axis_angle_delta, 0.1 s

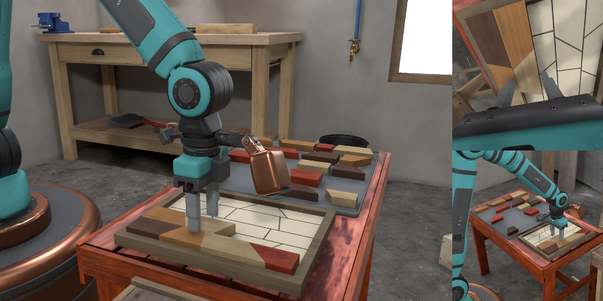R 665 -41 605, 0 0 -100, 7 100 0, 54. Camera 939 -603 926, -36 88 -30, 93 38 -1

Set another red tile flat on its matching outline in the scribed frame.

position: -0.2 0.9 1.9; rotation: 0.01 0.02 1.00 3.5; gripper: 6.3
